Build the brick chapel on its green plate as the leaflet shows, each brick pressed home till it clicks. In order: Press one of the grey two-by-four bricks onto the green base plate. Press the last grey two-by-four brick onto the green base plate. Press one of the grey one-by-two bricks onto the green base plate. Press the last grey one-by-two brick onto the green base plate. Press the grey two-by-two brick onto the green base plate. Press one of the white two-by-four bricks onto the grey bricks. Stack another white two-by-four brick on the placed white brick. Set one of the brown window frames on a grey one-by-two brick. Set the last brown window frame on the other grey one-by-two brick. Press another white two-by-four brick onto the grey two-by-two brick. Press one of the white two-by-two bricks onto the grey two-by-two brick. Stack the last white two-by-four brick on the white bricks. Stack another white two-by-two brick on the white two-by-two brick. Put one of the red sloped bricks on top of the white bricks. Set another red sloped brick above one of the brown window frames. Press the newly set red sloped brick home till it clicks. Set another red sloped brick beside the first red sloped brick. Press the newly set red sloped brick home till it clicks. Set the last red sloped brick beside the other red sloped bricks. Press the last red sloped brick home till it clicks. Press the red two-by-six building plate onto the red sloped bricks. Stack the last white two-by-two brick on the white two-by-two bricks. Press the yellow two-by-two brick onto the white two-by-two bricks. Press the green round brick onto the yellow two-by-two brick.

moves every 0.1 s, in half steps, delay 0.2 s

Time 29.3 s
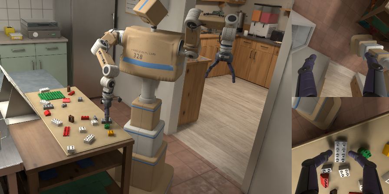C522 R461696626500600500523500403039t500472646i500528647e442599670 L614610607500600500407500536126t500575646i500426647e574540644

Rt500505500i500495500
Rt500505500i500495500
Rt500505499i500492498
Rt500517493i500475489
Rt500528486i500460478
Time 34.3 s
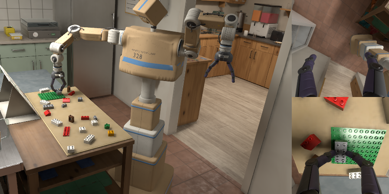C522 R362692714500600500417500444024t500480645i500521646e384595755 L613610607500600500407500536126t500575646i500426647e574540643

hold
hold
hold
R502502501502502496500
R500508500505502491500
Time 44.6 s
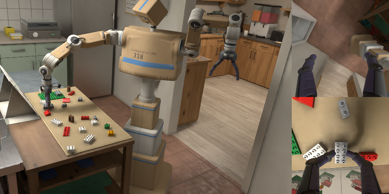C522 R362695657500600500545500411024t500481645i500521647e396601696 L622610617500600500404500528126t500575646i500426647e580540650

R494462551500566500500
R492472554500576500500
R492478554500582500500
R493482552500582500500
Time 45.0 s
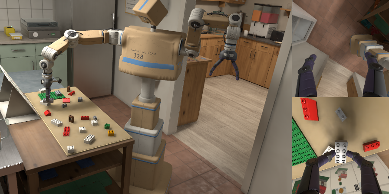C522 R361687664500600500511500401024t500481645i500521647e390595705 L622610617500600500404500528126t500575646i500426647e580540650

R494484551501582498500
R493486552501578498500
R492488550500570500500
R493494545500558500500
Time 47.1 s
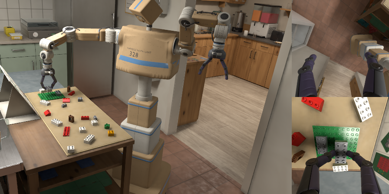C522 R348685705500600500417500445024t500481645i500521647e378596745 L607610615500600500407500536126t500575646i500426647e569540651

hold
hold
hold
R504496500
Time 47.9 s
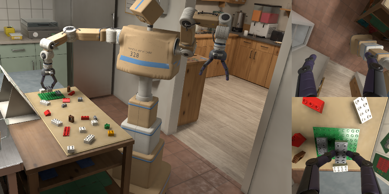C522 R349685704500600500417500445024t500481645i500521647e378596745 L607610615500600500407500536126t500575646i500426647e568540651

R508532502
R504532500
R503526499
R502520501
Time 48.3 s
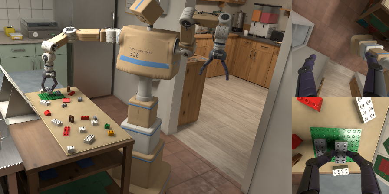C522 R349690705497600499417497445024t500480645i500521647e378598747 L607610615500600500407500536126t500575646i500426647e568540651

R504510502
R504502502497500501500
R504500502
hold
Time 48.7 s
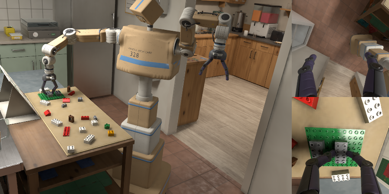C522 R349695705497600499417497445024t500481645i500521647e378600745 L607610615500600500407500536126t500575646i500426647e568540651

hold
R502498501
R501494503500502500500
R501496503
R502498501
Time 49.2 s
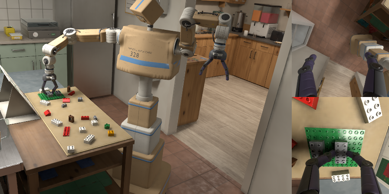C522 R349695705497600498417496445024t500480645i500521647e378600746 L607610615500600500407500536126t500575646i500426647e568540651

R502502501504500497500
R502504501505500494500
R504508502
R504512502
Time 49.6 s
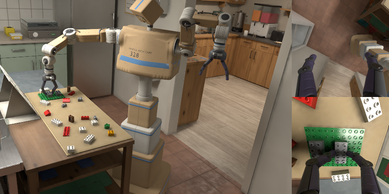C522 R349695705498600498416497446024t500480645i500521647e378600745 L607610615500600500407500536126t500575646i500426647e568540651

R504514505
R504516505
R502518505t500531484i500454472
R502520505
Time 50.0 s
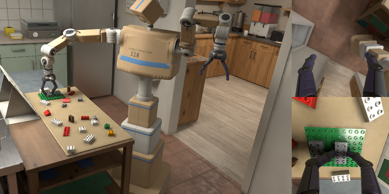C522 R349696705499600500416499446024t500481645i500521646e379601742 L608610615500600500407500536126t500575646i500426647e568540651

hold
hold
hold
R503508504t500524489i500463482
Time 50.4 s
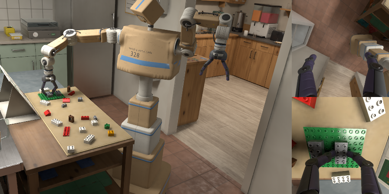C522 R349696705499600500416499446024t500481645i500521646e379601742 L608610615500600500407500536126t500575646i500426647e568540651

R504500502t500509497i500486496
R504498502t500499500i500500501
R504494502t500497500i500502500
R504482502t500496500i500504500
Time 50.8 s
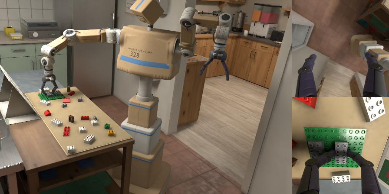C522 R349696705499600500416500446026t500480645i500522646e379601742 L607610615500600500407500536126t500575646i500426647e568540651

R507466499500496500500t500492501i500507500
R518448487500474500500t500492501
R533442472500450500500t500495501i500504500
R547456457501432498500
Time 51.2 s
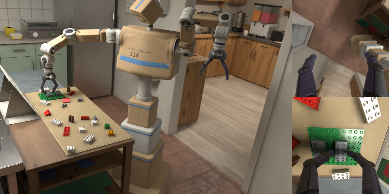C522 R349692704500600500418500443037t500473646i500527646e378600743 L607610615500600500407500536126t500575646i500426647e568540651

R555474450501422498500
R556488448500418500500e502486461
R553494451500418500500
R552496452500418500500
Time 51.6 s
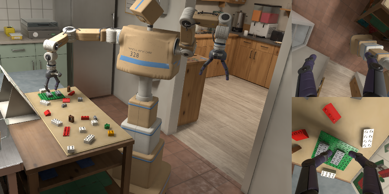C522 R359685695500600500454500411043t500470646i500530646e378596741 L607610615500600500407500536126t500575646i500426647e568540651

R551500454501418498500
R552498452500416500500
R552498452500416500500
R555498450498418499500
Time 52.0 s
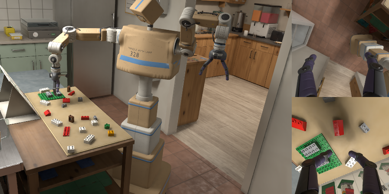C522 R369685685500600500512500401043t500470646i500530646e380594734 L607610615500600500407500536126t500575646i500426647e568540651

R555502450501422498500e521492441
R555506450500428500500
R549510453500440500500
R534518468500460500500
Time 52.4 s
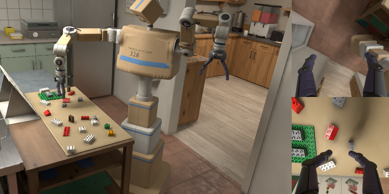C522 R379686674500600500564500423043t500470646i500530646e383593724 L607610615500600500407500536126t500575646i500426647e568540651

R519520485498480499500
R509514496498492499500
hold
R501498503
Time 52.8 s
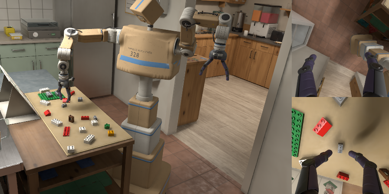C522 R386689668500600500582500442043t500470646i500530646e386594716 L607610615500600500407500536126t500575646i500426647e568540651

hold
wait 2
R499498502
hold
hold
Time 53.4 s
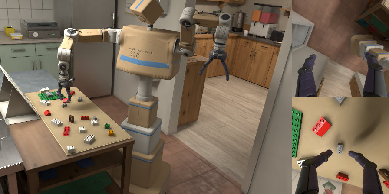C522 R386690668500600500582500442043t500470646i500530646e386595716 L607610615500600500407500536126t500575646i500426647e568540651

hold
R499510502500506500500t500505500i500495500
R497522501500510500500
R497526501t500505500
R499524502499504502500t500505500i500495500
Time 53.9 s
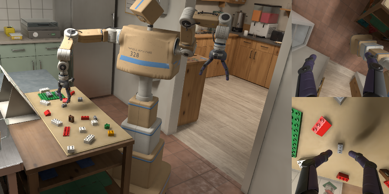C522 R385691668500600500581500441042t500471646i500529646e387596716 L607610615500600500407500536126t500575646i500426647e568540651

R501516503t500505500i500496500
R503508504t500505500i500496500
R502502501t500505500i500496500
R502502501t500505500i500496500
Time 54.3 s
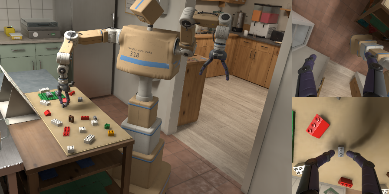C522 R385696668500600500578500438029t500478646i500523646e387599715 L607610615500600500407500536126t500575646i500426647e568540651

Rt500505500i500496500
Rt500505500i500496500
R501498503t500505500i500496500
R501500503t500505500i500496500
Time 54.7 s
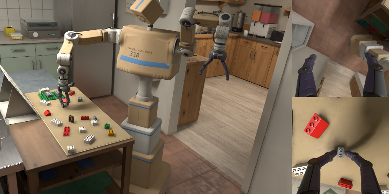C522 R385697668500600500578500438018t500484646i500519646e388599714 L607610615500600500407500536126t500575646i500426647e568540651

R501502503t500501500i500499500
Rt500512494i500483493
Rt500523487i500467482
R504496502t500531480i500457471
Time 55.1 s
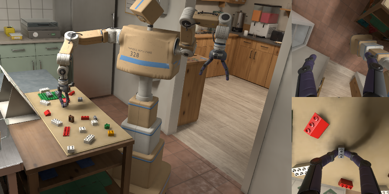C522 R384698668500600500578500438013t500487647i500516647e388600714 L607610615500600500407500536126t500575646i500426647e568540651

R503484504
R499470506t500529482
R490458520500504500500
R477450535500510500500
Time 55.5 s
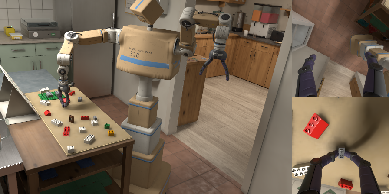C522 R385697668500600500578500438008t500490645i500515646e387599715 L607610615500600500407500536126t500575646i500426647e568540651

R460454560500516500500
R447466576501520498500
R442478587501522498500
R442486587501522498500
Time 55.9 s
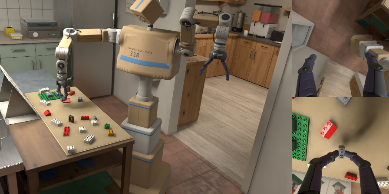C522 R380688674499600499574500433008t500490645i500515646e383595723 L607610615500600500407500536126t500575646i500426647e568540651

R442490585502522501500
R445492580502520501500
R452498570500516500500
R463504558500512500500
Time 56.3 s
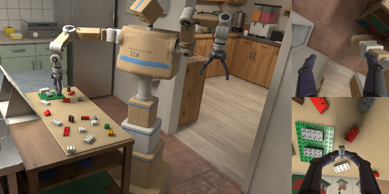C522 R367685692500600500563500422008t500490645i500515646e379594739 L607610615500600500407500536126t500575646i500426647e568540651

R478512538502508501500
R491514518
R499510506
hold
